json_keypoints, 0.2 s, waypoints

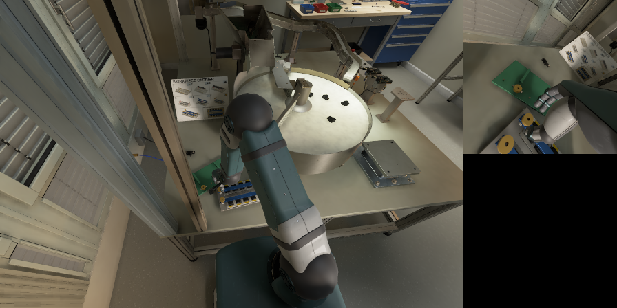R 469 187 93, -10 -3 -99, 92 37 -11, 41, tips 15 19 124, 24 74 125, 6 75 125. Base. Camera 15 167 919, 62 -5 -79, -8 -100 0
{"arm": {"points": [481.6, 190.7, 212.7, 441.4, 175.4, 96.7, 497.3, 197.8, 90.2], "thumb": [15.2, 18.9, 124.2], "index": [23.9, 74.3, 125.3], "middle": [6.3, 74.7, 125.4]}, "base": [0.0, 0.0, 0.000]}

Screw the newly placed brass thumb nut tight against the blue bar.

{"arm": {"points": [498.6, 198.5, 210.6, 441.7, 176.6, 102.8, 496.6, 198.6, 86.8], "thumb": [15.4, 18.7, 124.2], "index": [23.9, 74.0, 125.4], "middle": [6.3, 75.4, 125.6]}}
